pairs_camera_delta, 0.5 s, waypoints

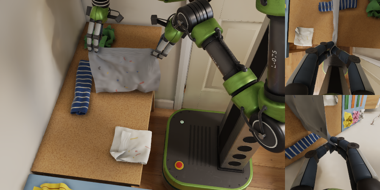R -170 -167 962, -21 96 20, -12 17 -98, 0, tips 0 -3 145, 12 3 147, -12 3 148. L 50 -145 938, -44 53 72, 15 -75 64, 0, tips 0 4 145, 12 -4 148, -12 -2 146. Base. Camera 1697, -3 -57 -82

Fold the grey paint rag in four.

R: position x=-6 y=+56 z=-4 rotation rx=+0.2 ry=+0.0 rz=+0.6 thumb thumb_x=+0 thumb_y=+21 thumb_z=-12 index index_x=+0 index_y=-17 index_z=-9 middle middle_x=+0 middle_y=-19 middle_z=-10 | L: position x=-5 y=+57 z=-4 rotation rx=-3.6 ry=+1.3 rz=-1.3 thumb thumb_x=+0 thumb_y=-22 thumb_z=-13 index index_x=+0 index_y=+20 index_z=-10 middle middle_x=+0 middle_y=+17 middle_z=-9 | base forward=+0 left=+1 turn_left=+0.0
